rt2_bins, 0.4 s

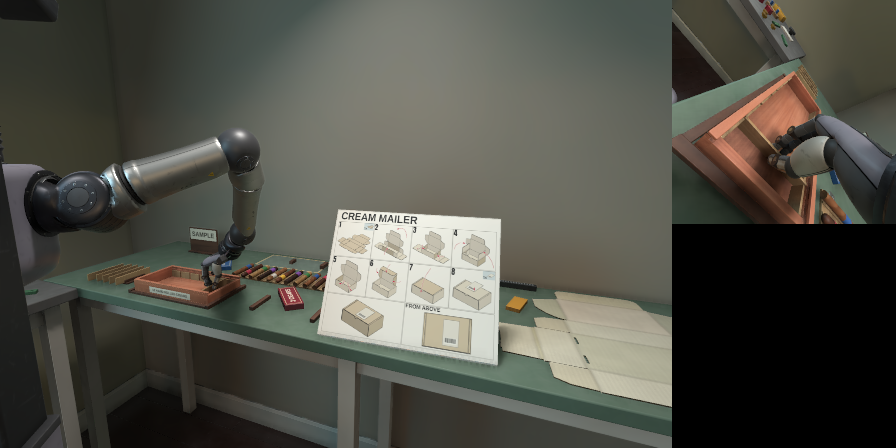R 378 -295 28, 6 5 -100, 50 86 8, 1, tips 13 32 104, 20 46 105, 5 46 105, -8 36 47. Base. Camera -627 -513 411, 97 -14 -20, -14 -99 1

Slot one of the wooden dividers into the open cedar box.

0 128 128 128 128 128 128 242 128 126 128 128 131 128 128 130 128 128 128 128 128 128 128
